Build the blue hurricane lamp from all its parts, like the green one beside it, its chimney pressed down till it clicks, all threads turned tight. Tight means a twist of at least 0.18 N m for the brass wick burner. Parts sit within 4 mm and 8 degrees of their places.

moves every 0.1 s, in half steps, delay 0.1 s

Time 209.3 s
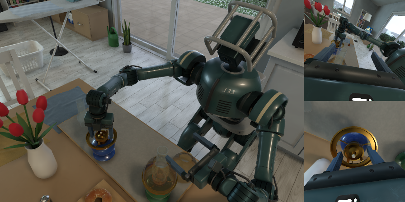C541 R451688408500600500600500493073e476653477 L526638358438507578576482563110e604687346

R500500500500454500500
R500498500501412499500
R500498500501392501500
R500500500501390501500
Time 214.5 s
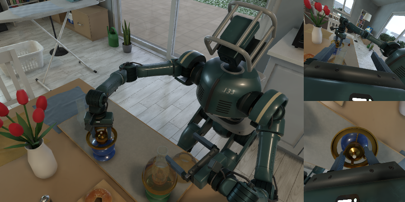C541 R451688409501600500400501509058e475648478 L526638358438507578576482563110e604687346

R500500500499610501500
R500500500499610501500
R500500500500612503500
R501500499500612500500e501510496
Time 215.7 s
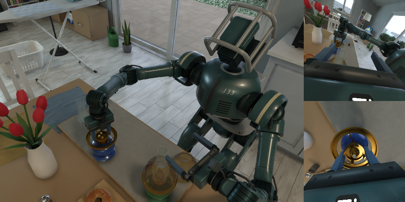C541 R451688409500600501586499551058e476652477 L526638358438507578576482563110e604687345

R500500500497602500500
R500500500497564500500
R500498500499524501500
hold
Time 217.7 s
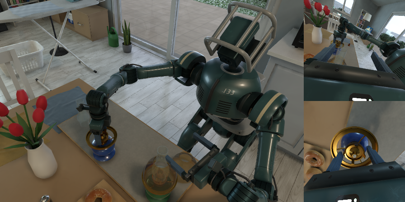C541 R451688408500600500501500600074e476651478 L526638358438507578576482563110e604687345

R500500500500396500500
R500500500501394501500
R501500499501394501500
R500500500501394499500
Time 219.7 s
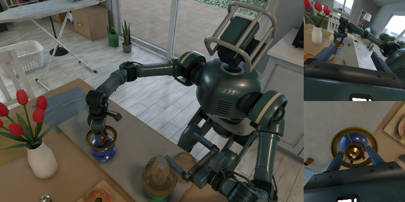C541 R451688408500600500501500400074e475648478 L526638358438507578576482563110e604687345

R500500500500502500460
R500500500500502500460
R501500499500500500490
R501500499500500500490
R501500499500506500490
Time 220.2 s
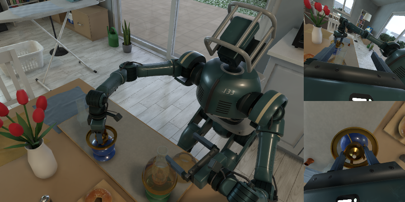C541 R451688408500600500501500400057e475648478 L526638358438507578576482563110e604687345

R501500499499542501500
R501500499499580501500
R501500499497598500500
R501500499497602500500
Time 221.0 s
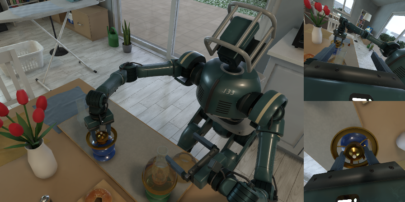C541 R451688409500600501412501452057e475648478 L526638358438507578576482563110e604687345

R501500499496604502500
R500500500499604501500
R500500500500602500500
R500500500499602501500
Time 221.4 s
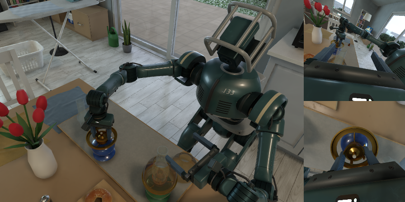C541 R451688408500600500404500526057e475649478 L526638358438507578576482563110e604687345

R501500499499600501500
R501500499499598501500
R501502499500576500500
R501504499500552500500
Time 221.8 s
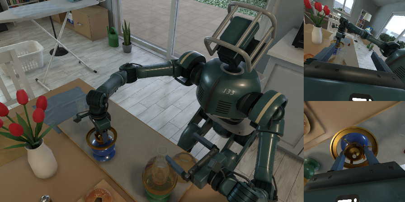C541 R451689409500600500448500585057e475650478 L526638358438507578576482563110e604687345

R501506499500536500500
R501508499500530500500
R501508499499524499500
R501508499499520499500
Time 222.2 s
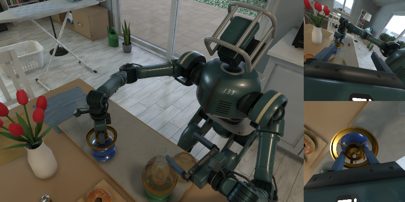C541 R451689409500600500477500597057e475650478 L526638358438507578576482563110e604687345

R500508500500514500500
R500508500500510500500
hold
hold
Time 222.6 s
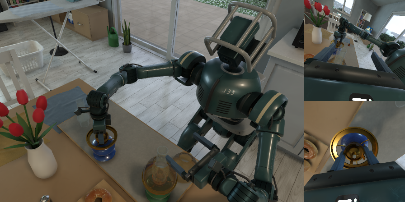C541 R451689408499600500487500599057e475650478 L526638358438507578576482563110e604687345

hold
hold
R500500500500500500500
hold
hold
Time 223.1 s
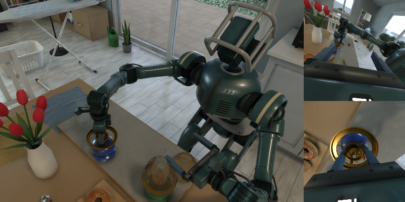C541 R451689408499600500488500599057e475650478 L526638358438507578576482563110e604687345

hold
R499500499500500500516
hold
hold
hold
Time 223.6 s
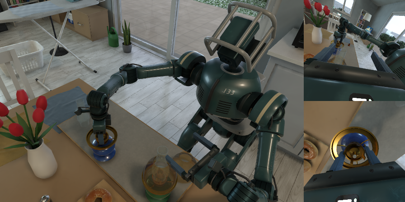C541 R451689408499600500488500599066e475650478 L526638358438507578576482563110e604687345

hold
R499498501
R499494501499502499500
R499480501
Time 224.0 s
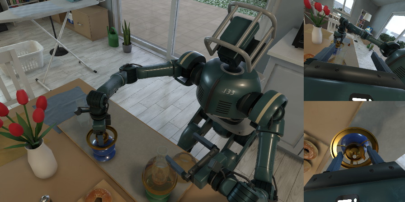C541 R451688408499600500488500599073e475650478 L526638358438507578576482563110e604687345

R497464503
R492452512499498504500
R482448525497498509500
R466450542496496513500
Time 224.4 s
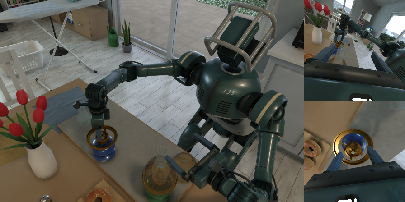C541 R449680410498600499488501599073e475647478 L526638357438507578576482563110e604687345

R455458556495492520473
R451468569494490524500
R454478578492490526500
R467492582492490526500
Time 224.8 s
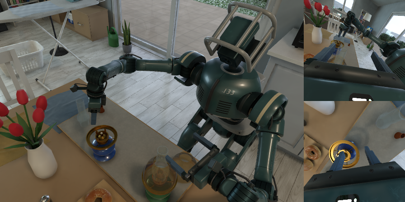C541 R440672423483598494482503598056e474644491 L526638358438507578576482563110e604687345

R485508582492490526500
R504522583492490526500
R518534586492490526500
R526540583492490526500
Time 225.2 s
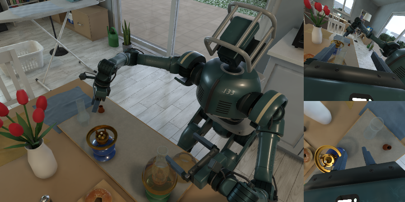C541 R437674442463592486474504596046e476647515 L526638358438507578576482563110e604687345

R531544584492488526500
R524544583492488526500
R515544583492490526500
R502544582491490524500
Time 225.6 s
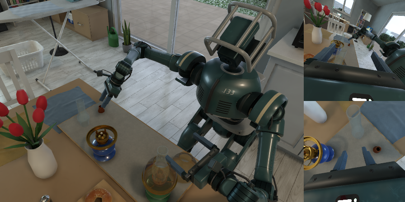C541 R442684460446581477466504594046e488650542 L526638358438507578576482563110e604687345

R489544581491490524500
R481546576492490523500
R478548567494492521500
R479546552493494519500
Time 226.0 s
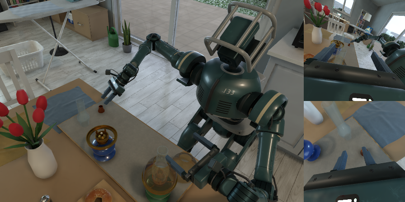C541 R439694478434569469459501591046e507645560 L526638358438507578576482563110e604687345

R481538534495494511500
R486528517497496506500
R493520507
R497510500
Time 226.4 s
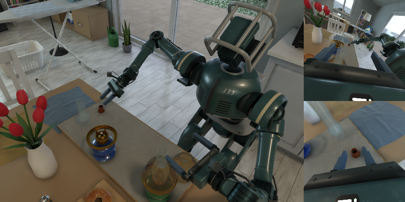C541 R435701484430562465455500589046e513642564 L526638358438507578576482563110e604687345

hold
hold
R493504493
R487512485500500503500
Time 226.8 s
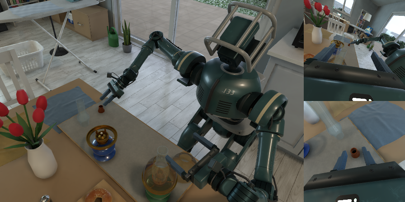C541 R435702484430562465455500590046e512643564 L526638358438507578576482563110e604687345

R484520485
R487522490
R490524493
R491524495
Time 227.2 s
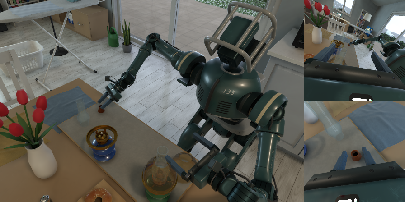C541 R432706481429561465455500590046e508645561 L526638358438507578576482563110e604687345

R493520496
R496512499
R497506500
hold
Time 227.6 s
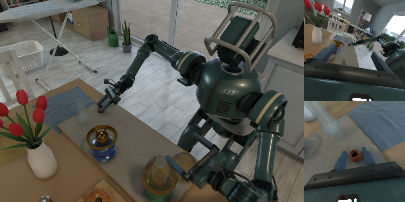C541 R430710481429561465455500590046e506646559 L526638358438507578576482563110e604687345

hold
R501500499500500500460
R501500499500500500460
R500500500500500500460
R500500500500500500463
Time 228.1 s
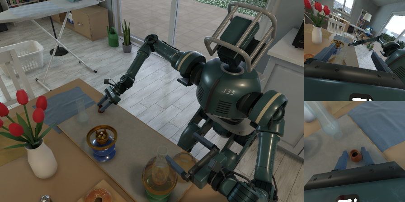C541 R430710481429561465455500590038e505646559 L526638358438507578576482563110e604687345

hold
R500500500
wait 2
R500494500
R500484497
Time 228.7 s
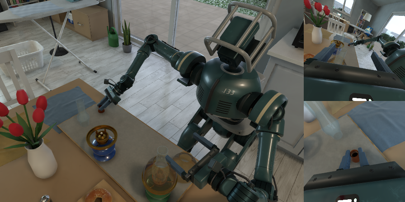C541 R430710481429561465455500590024e505646559 L526638358438507578576482563110e604687345

R501470490
R502460477500498500500
R506450459500496500500
R510444440500494500500
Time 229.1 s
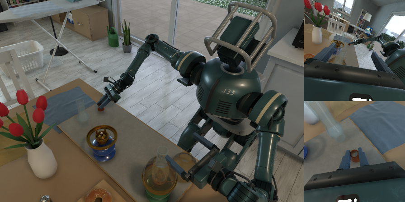C541 R431704478429561464455500589024e506646559 L526638358438507578576482563110e604687345

R512444423501492501500
R516446413500490500500
R519446408500490500500
R522446407499490501500
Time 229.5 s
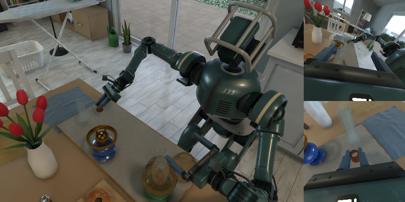C541 R434692462432561461450500587024e499649554 L526638358438507578576482563110e604687345

R526444409499490501500
R527444410500490500500e447500436
R527446410500490500500
R524450410501490501500
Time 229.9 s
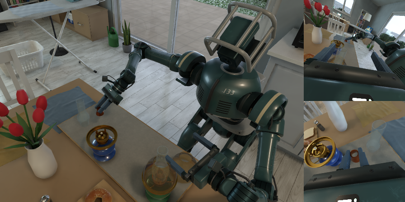C541 R439680442435561455443500583024e488651541 L526638358438507578576482563110e604687345

R527460407500490500500
R527464404499492501500
R526478412499492501500
R523490420500492500500
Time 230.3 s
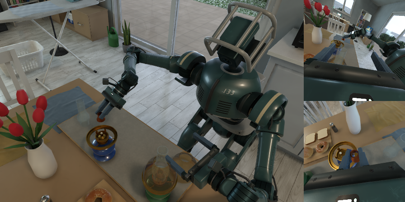C541 R445671422438561451438500578024e478650523 L526638358438507578576482563110e604687345

R515504440500494500500
R512514459e492500465
R506518479500498500500
R501514493
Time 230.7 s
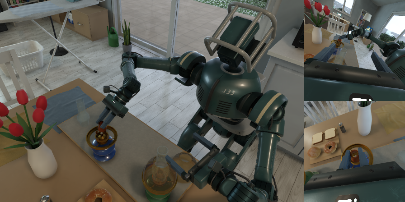C541 R449671408440561448435500576024e475651511 L526638358438507578576482563110e604687345

hold
hold
hold
R500500500
R497504500
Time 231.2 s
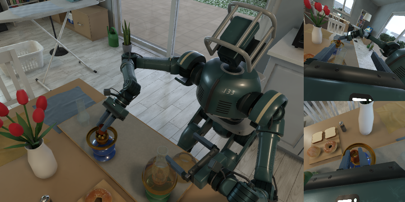C541 R449673407440561448434500575024e474651510 L526638358438507578576482563110e604687345

R493506499
R492508500
R496508499
R499510499
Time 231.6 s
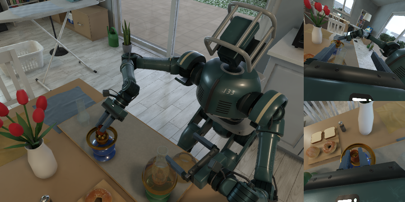C541 R448674407440561448434500575024e474651510 L526638358438507578576482563110e604687345

R500512500
R501512501
R501512501
R500512500
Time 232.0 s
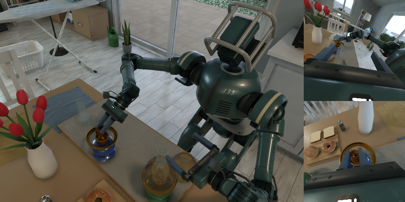C541 R448677407440561448434500575024e475653510 L526638358438507578576482563110e604687345

R500512500
R500510500
R500510500
R500512500
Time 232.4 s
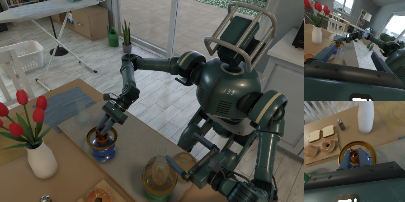C541 R448679407440561448434500575024e475654510 L526638358438507578576482563110e604687345

R500510500
R500506500
hold
hold
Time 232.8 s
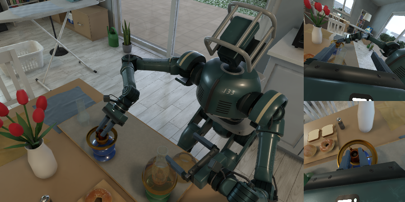C541 R448681407440561448434500575024e475654510 L526638358438507578576482563110e604687345

R500500500500500500510
R500500500500500500508
hold
hold
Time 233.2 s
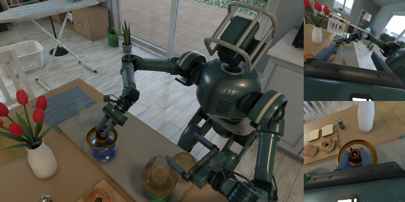C541 R448681407440561448434500575032e475655510 L526638358438507578576482563110e604687345

hold
R501496501
R501490501
R502480507
R500470514500502500500
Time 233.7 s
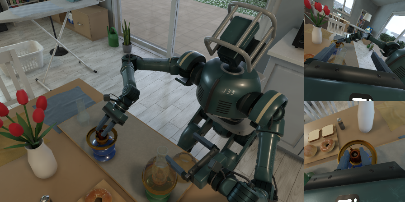C541 R448680407440561448434500575032e475654511 L526638358438507578576482563110e604687345

R494466530499506501500
R484464546499510501500
R473470563499514501500
R461478579499520501534
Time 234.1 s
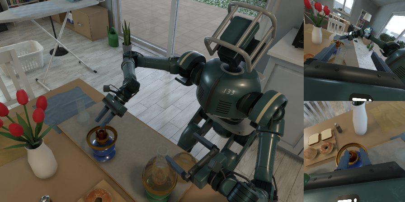C541 R446672415437560451438500579032e476652515 L526638358438507578576482563110e604687345

R453486588499522501500e520486560
R450490591500522503500
R450490593500524503500
R452494592499524501500
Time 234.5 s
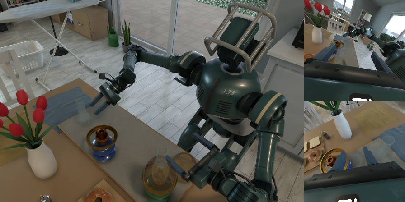C541 R436669435429559462452499588058e480650529 L526638358438507578576482563110e604687345

R453498588499522501500
R453504579499520501500
R458508562499516501500
R467512543500512503500
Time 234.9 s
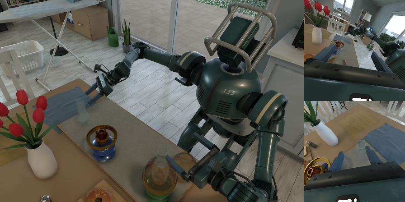C541 R426669453423558473467500594066e486650540 L526638358438507578576482563110e604687345

R478514523
R486512509500504500500
R492508503
hold
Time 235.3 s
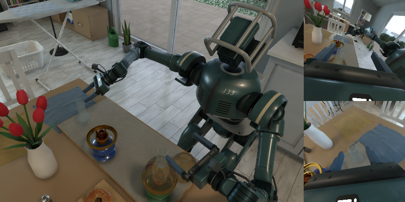C541 R421671458421557477472500596066e488650542 L526638358438507578576482563110e604687345

hold
R500504497
R495520490
R490538485
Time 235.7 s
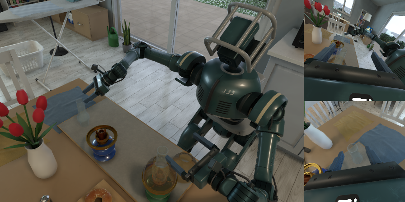C541 R421673457421557477472500596066e488650542 L526638358438507578576482563110e604687345

R478550485500498500500
R471556487
R469554490
R471548489e488506481
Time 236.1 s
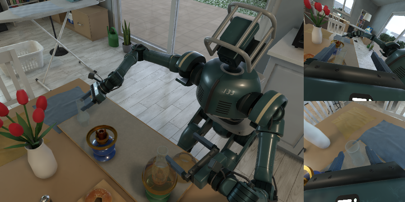C541 R416684454422557476471500596066e486653539 L526638358438507578576482563110e604687345

R477538492
R486524495500500500500
R493514499
hold
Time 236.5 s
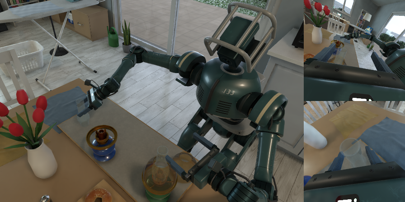C541 R411691453422557476471500596066e484654536 L526638358438507578576482563110e604687345

hold
R500500500500500500460
R500500500500500500460
R500500500500500500460
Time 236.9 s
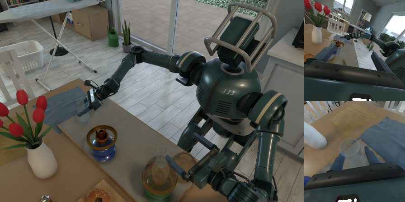C541 R411691453421557476471500596056e484654535 L526638358438507578576482563110e604687345

R501500499500500500460
R500500500500500500460
R500500500500500500490
R500500500500500500490
R500500500500500500490
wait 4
R500492500
